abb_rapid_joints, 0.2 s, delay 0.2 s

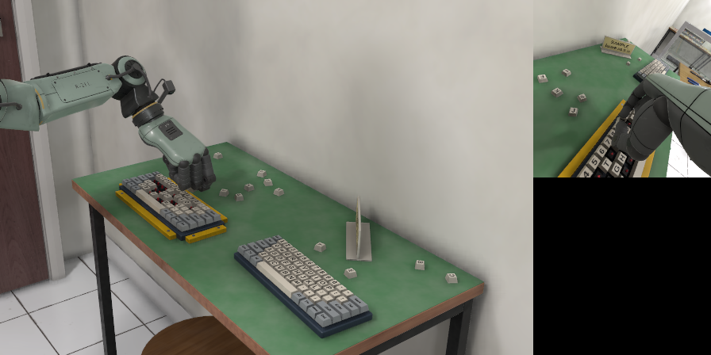R joints -52 1 88 -38 -85 102, 447 258 48, 12 13 -98, 71 -70 0, 2, tips 22 40 129, 24 68 131, 8 53 79, -13 50 70. Torso joints 786. Base. Camera 506 -1042 650, 6 91 -41, 100 -7 1
MoveAbsJ [-51.7,0.9,88.1,-38.0,-84.9,101.7], vmax, fine, tool0;
g_MoveTo 1.8;
Set_thumb [22.4,39.7,128.6];
Set_index [24.3,68.4,131.1];
Set_middle [7.9,52.9,79.1];
Set_ring [-13.4,50.4,70.2];
Set_torso [786.2];
Set_base [0.0,0.0,0.0];

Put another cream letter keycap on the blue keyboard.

MoveAbsJ [-58.4,2.0,86.9,-36.6,-99.6,120.2], vmax, fine, tool0;
g_MoveTo 0.0;
Set_thumb [22.2,42.9,127.3];
Set_index [24.5,65.0,129.5];
Set_middle [7.9,52.9,79.0];
Set_ring [-13.4,49.6,70.8];
Set_base [-0.1,0.0,0.0];
